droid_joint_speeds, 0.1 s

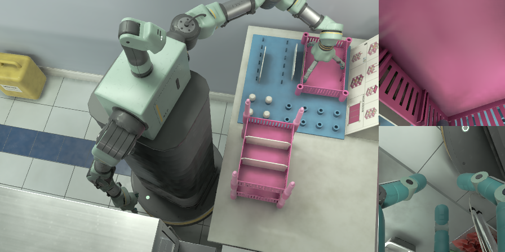R joints -26 11 -9 37 -139 17 117, -71 -289 479, -3 7 -100, 89 46 0, 40, tips 0 -28 147, 24 14 147, -24 14 147. L joints 75 64 -100 66 -108 77 -3, 471 558 920, -1 0 -100, 96 28 0, 142, tips 0 99 135, 89 -50 134, -89 -50 133. Torso joints 504. Base. Camera 525 -447 2428, -25 31 -92, 88 47 -8

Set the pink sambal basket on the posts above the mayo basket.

[0.00, 0.00, 0.00, 0.00, -0.01, 0.00, 0.00, 0.72, 0.000, 0.000, 0.000, 0.000, 0.000, 0.000, 0.000, 0.000, 0.000, 0.59, 0.28, -0.03, 0.65, -0.36, 0.68, 0.12, 0.00, 0.000, 0.012, -0.011, 0.000, 0.000, 0.000, 0.001, -0.012, -0.001, 0.000, 0.000, 0.000, 0.00]
